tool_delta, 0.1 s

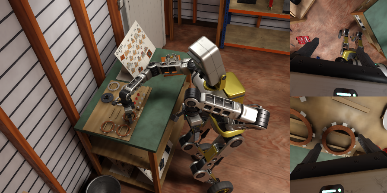R -254 1497 1163, 0 100 0, -19 0 98, 107. L 102 1060 732, 0 100 0, -26 0 96, 110. Base. Camera 1527, -7 75 66, 100 10 0

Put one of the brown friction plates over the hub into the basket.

R500500497500500500497 B500500500
